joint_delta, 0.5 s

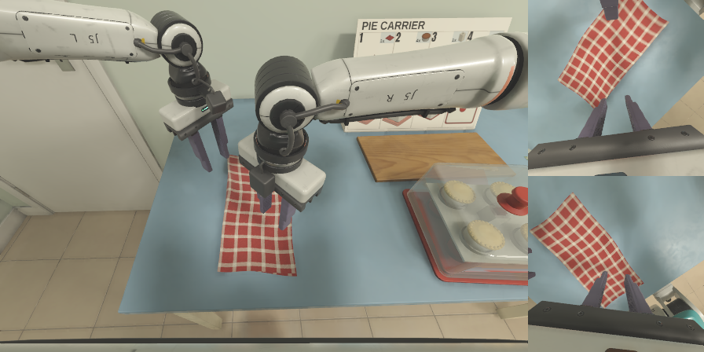R joints 97 19 -96 111 -85 84 138, 356 -22 906, 0 0 -100, -71 -70 0, 40. L joints 108 26 -115 88 -71 71 104, 503 114 905, 0 -5 -100, -75 66 -4, 43. Torso joints 336. Base. Head 0 52. Camera 145 0 1298, 62 0 -79, 0 -100 0

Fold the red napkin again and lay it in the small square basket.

R493523489446496495633511 L538491460576506466773505 T499 B500500500 E499500
